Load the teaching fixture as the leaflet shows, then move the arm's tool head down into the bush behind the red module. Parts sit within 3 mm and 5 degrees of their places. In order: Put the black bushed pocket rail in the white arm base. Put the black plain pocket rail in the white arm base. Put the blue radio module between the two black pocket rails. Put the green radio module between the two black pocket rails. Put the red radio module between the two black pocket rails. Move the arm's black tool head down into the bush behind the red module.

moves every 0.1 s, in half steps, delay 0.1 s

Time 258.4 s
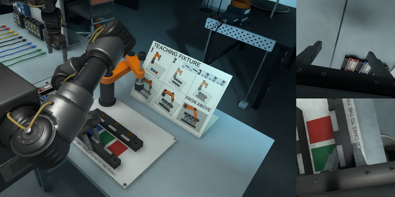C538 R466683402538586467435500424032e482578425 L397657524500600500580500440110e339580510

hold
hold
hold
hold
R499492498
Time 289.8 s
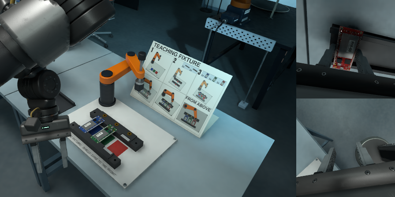C538 R451632340517586453406500467050e473528345 L387684487500600500576500435044e342581510

hold
L500498500
L500490500
L500480500
L500466500
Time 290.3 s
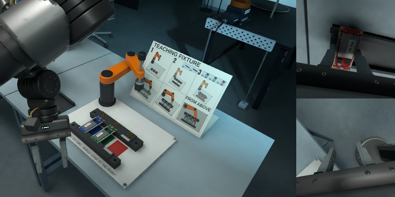C538 R451632340517586453406500467050e473528345 L387684487500600500576500435044e342581510

L498458499
L500462500
L501472498
L501486498
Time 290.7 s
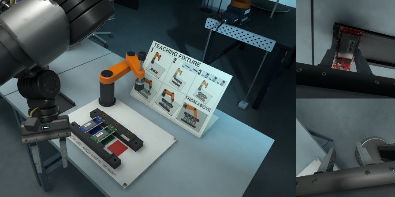C538 R451632340517586453406500467050e473528345 L387677487500600500576500435044e339579510

hold
L500500500
hold
hold
L506488495500506500500
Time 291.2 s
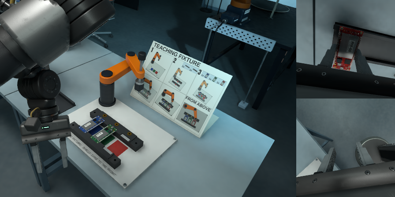C538 R451632340517586453406500467050e473528345 L387675487500600500576500435044e339578510

L517480485500516500500
L544480465500540500500e559490509
L569490446500562500500e604494509
L588496432500578500500e634496503
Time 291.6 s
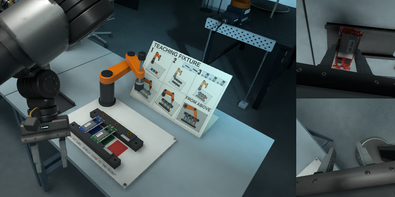C538 R451632341517586453406500467050e473528345 L393672483500600500563500422044e343577510

L594498424499586502500
L594496424500586500500
L592496423498586499500
L590496424498584499500
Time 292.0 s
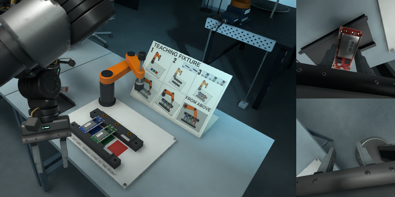C538 R451632340517586453406500467050e473528345 L412671468500600500509500400044e371577509

L592496420500586500500e632496453
L592496420500584500500e628492443
L594496421500584500500
L591496422498582499500
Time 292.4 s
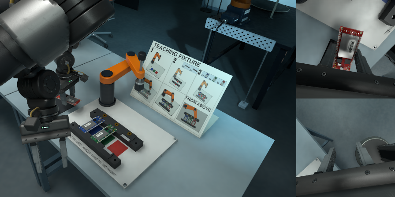C538 R451632341517586453406500467050e473528345 L430671453500600500451500413044e398577500

L589496421498580499500
L589496421500580500500
L589494421501582498500e591488415
L589494421499582497500e581484415
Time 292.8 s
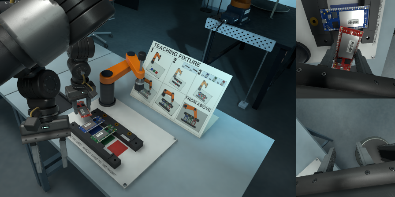C538 R451632341517586453406500467050e473528345 L448670437499600500412499452044e418577486

L590494419498582499500
L590496419500580500500
L589496418501580498500
L590494419499582497500
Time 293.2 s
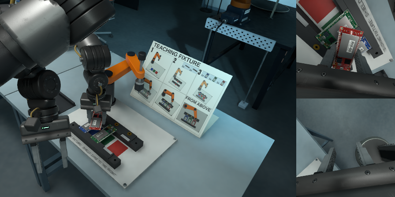C538 R451632340517586453406500467050e473528345 L467669421499600500400499507044e434574468

L586496421499580497500
L578504430500572500500
L562516443500558500500
L537526467501534498500
